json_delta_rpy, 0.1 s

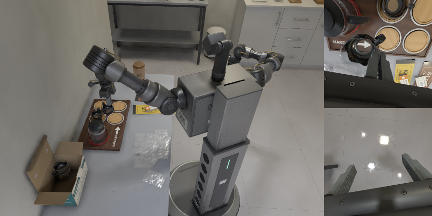R 552 -474 3, 41 -19 -89, -17 -98 13, 96. L 355 492 182, -1 0 -100, 83 -56 -1, 4. Base. Camera -802 650 1175, 68 -29 -67, -38 -92 1

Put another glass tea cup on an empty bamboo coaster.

{"left": {"position": {"x": 8.0, "y": -12.3, "z": -7.8}, "rotation": {"roll": 0.0, "pitch": 0.0, "yaw": -9.0}, "grip": 0.00}}
